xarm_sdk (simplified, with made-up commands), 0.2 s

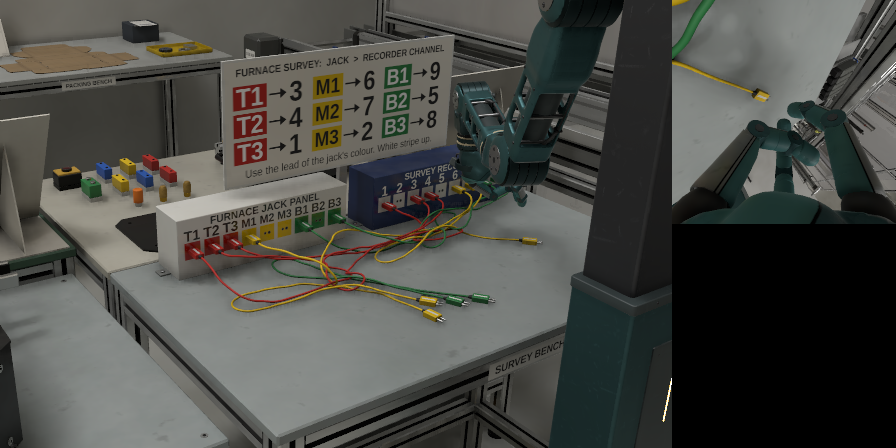R 400 -262 85, -37 -59 -72, -38 -61 69, 21, tips 0 29 105, 12 7 153, -13 7 152. Base. Camera -776 1017 730, 76 -53 -39, -56 -82 3
arm.set_servo_cartesian([400.4, -261.9, 84.9, 136.0, 0.3, -31.7])
arm.set_gripper_position(123)
arm.move_thumb(0.0, 28.7, 104.7)
arm.move_index(12.0, 6.9, 152.6)
arm.move_middle(-12.5, 7.2, 152.2)
base.move(0.0, 0.0, 0.0)

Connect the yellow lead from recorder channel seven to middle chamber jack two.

arm.set_servo_cartesian([385.4, -259.6, 70.6, 136.1, 0.1, -47.8])
arm.set_gripper_position(127)
arm.move_thumb(0.0, 29.7, 106.2)
arm.move_index(12.7, 7.3, 153.3)
arm.move_middle(-12.9, 7.3, 152.2)
